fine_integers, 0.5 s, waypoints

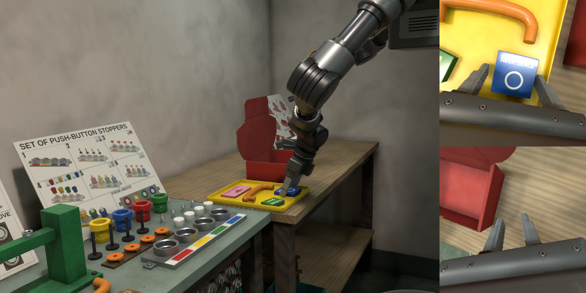R 532 -198 875, 26 26 -93, 49 -86 -10, 30. L 425 219 759, 41 0 -91, -1 -100 0, 82. Base. Camera -69 1464 1160, 51 -84 -18, -86 -51 -5
53202,-19822,87459,-28226,-7237,-4700,2989,42481,21917,75923,-30721,176,-6504,8192,0,0,0

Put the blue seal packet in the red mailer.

53208,-19819,87450,-28227,-7238,-4697,2989,42550,21995,75904,-30714,188,-6506,7599,4,1,0
